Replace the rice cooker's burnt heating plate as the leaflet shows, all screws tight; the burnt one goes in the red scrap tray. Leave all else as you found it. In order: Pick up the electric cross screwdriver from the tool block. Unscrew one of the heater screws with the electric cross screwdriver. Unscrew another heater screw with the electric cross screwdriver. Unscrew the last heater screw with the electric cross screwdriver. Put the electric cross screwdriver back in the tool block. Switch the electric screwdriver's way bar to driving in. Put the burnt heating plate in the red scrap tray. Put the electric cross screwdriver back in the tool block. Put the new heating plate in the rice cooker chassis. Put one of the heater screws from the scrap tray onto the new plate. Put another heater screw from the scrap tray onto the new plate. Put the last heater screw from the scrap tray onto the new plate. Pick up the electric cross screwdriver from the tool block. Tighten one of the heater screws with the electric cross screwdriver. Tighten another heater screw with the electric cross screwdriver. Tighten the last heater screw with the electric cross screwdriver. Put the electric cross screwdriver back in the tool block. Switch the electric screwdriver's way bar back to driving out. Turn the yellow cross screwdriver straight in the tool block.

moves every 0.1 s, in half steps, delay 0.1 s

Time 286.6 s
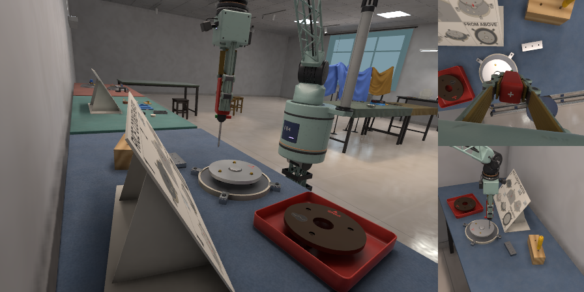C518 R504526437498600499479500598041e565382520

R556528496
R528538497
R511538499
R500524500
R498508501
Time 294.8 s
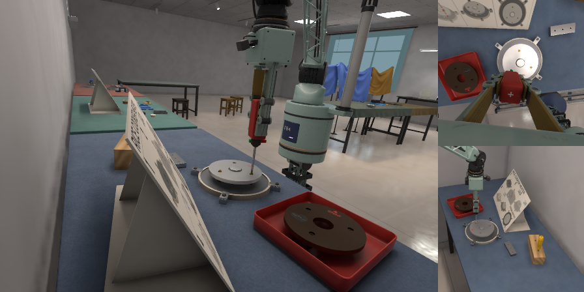C518 R529538415500600500477500597041e576391504

hold
R500514500
hold
hold
hold
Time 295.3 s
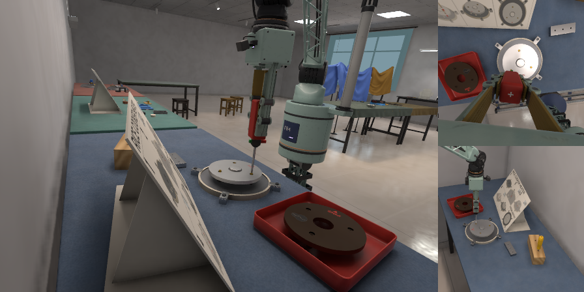C518 R529538415500600500477500597041e576391504

hold
hold
hold
hold
hold
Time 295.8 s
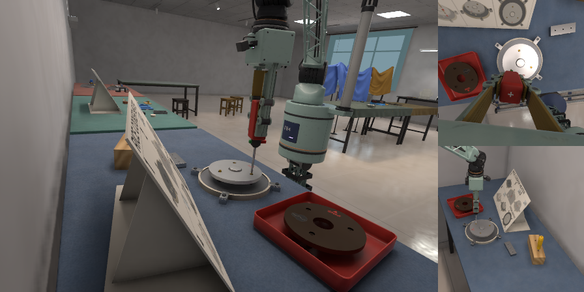C518 R529538415500600500477500597041e576391504

R500512500
hold
R500514500
hold
hold
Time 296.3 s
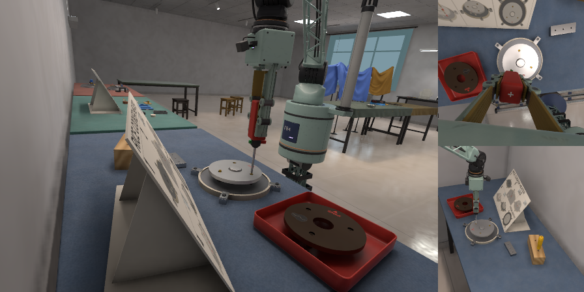C518 R529538415500600500477500597041e576392504

hold
hold
hold
hold
hold
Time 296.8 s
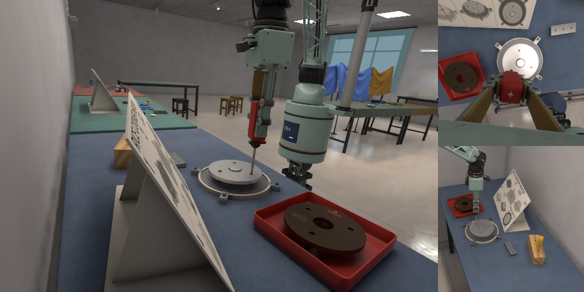C518 R529538415500600500477500597041e576392504

hold
R501512502
hold
R500512500
hold
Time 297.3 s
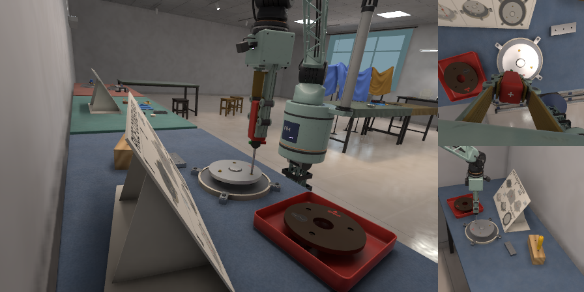C518 R529539416500600500477500597041e576391504

R500512500
hold
hold
hold
hold
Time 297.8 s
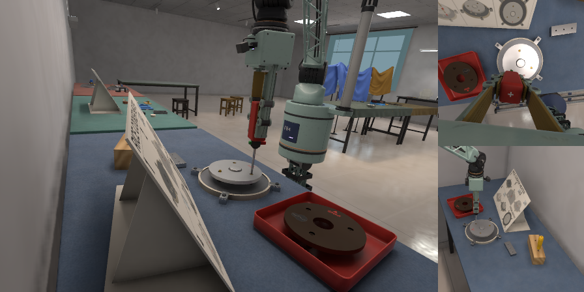C518 R529539415500600500476500597041e576392504

hold
hold
hold
hold
hold
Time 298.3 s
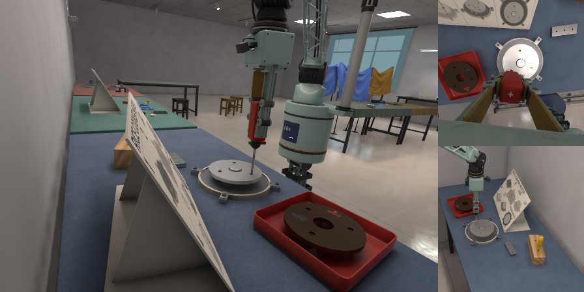C518 R529539415500600500475500597041e576392504

R502502499500500500500
R500488500500494500500
R489470501
R471456501499500498500
R445470501499504498500
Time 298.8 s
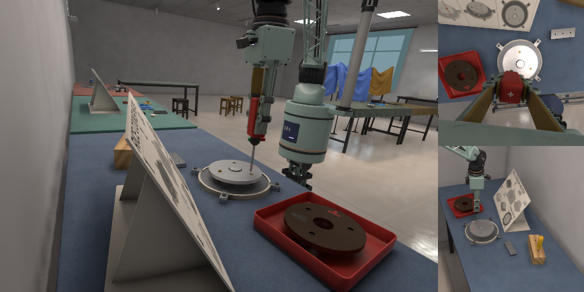C518 R528535415500600500473500596041e576391505

R421494500500506500500
R415502501500506500500
R421502500
R446508500499502503500
R472516498
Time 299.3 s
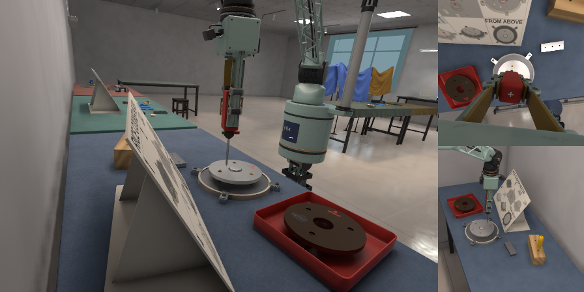C518 R507533416502600500476500597041e565397505

R491510500
R498502501
hold
R500498500
R500500500
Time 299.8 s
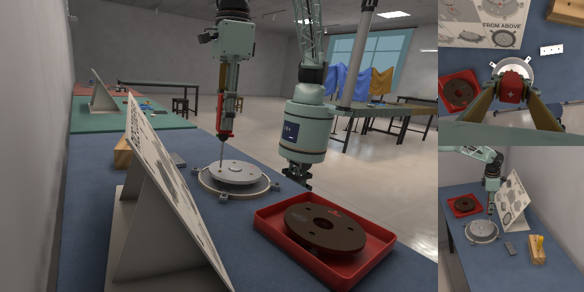C518 R505535416500600500477500597041e563399505

R500506500
R500514500
R500516500
R500512500
R500512500
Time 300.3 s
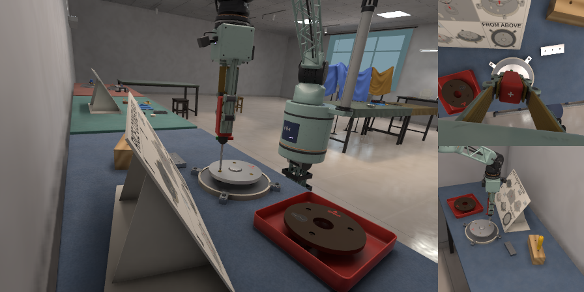C518 R505537416500600500477500597041e562400504

hold
hold
hold
hold
hold
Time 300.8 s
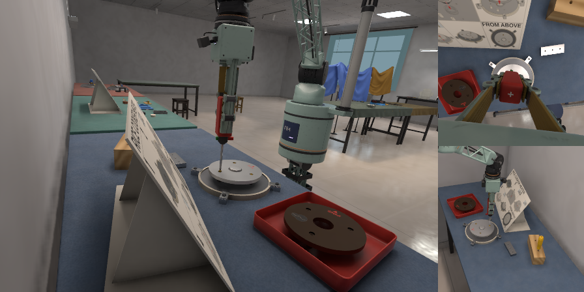C518 R505538416501600500477500597041e562400504

hold
hold
R500512500
hold
hold
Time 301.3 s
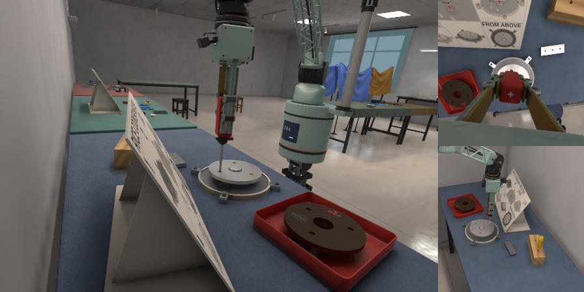C518 R505538416501600500477500597041e562400504

hold
hold
hold
hold
hold
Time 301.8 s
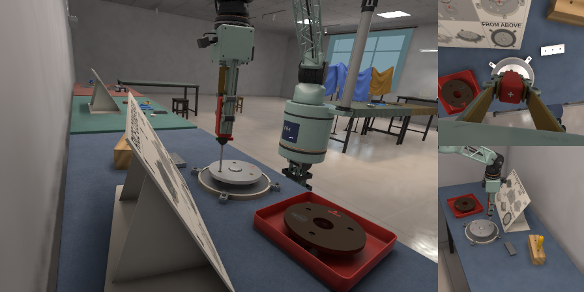C518 R505538416501600500477500597041e562401504

hold
R501512502
hold
hold
hold
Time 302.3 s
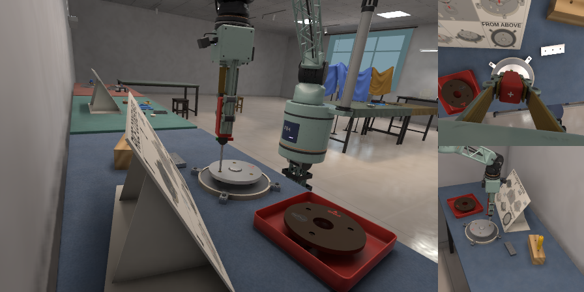C518 R505538416501600500477500597041e562400504

hold
hold
hold
hold
R500512500
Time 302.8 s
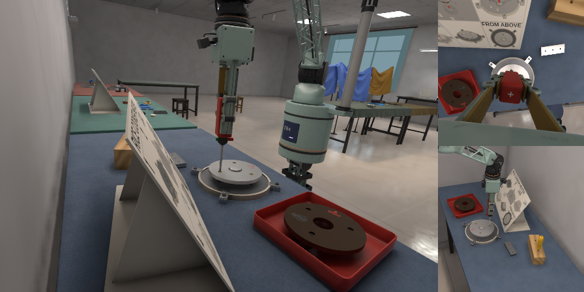C518 R505538416501600500477500597041e562400504

hold
hold
hold
hold
hold
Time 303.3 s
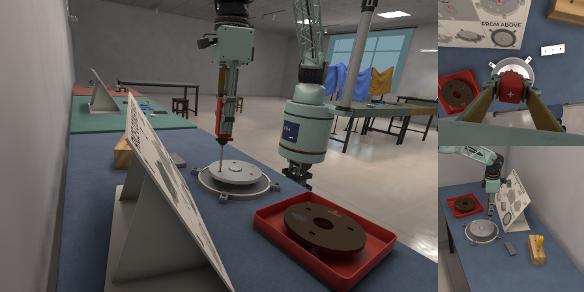C518 R505538416501600500477500597041e562401504

hold
hold
hold
R500512500
hold
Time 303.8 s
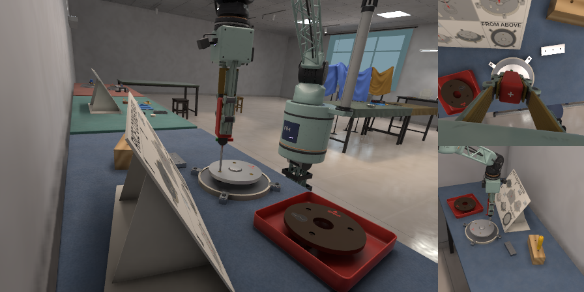C518 R505538416501600500477500597041e562401504

hold
hold
hold
hold
hold
